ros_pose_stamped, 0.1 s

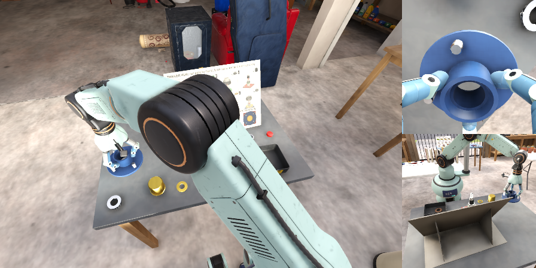R 453 390 108, 1 0 -100, 0 100 0, 51, tips 0 -34 145, 29 18 146, -28 17 146. Base. Camera 50 193 650, 62 -15 -77, -23 -97 0
pose: {position: {x: 0.4535, y: 0.3898, z: 0.1077}, orientation: {x: 0.000, y: 1.000, z: 0.002, w: 0.002}}
gripper: {position: 0.0513}
thumb: {thumb_x: 0.0000, thumb_y: -0.0340, thumb_z: 0.1454}
index: {index_x: 0.0291, index_y: 0.0182, index_z: 0.1455}
middle: {middle_x: -0.0280, middle_y: 0.0169, middle_z: 0.1457}
base: {forward: 0.0000, left: 0.0000, turn_left: 0.000}

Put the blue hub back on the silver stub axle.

pose: {position: {x: 0.4525, y: 0.3859, z: 0.1527}, orientation: {x: 0.001, y: 1.000, z: 0.003, w: 0.002}}
gripper: {position: 0.0364}
thumb: {thumb_x: 0.0000, thumb_y: 0.0076, thumb_z: 0.1214}
index: {index_x: -0.0185, index_y: -0.0105, index_z: 0.1075}
middle: {middle_x: 0.0187, middle_y: -0.0111, middle_z: 0.1057}
base: {forward: -0.0001, left: -0.0001, turn_left: 0.000}
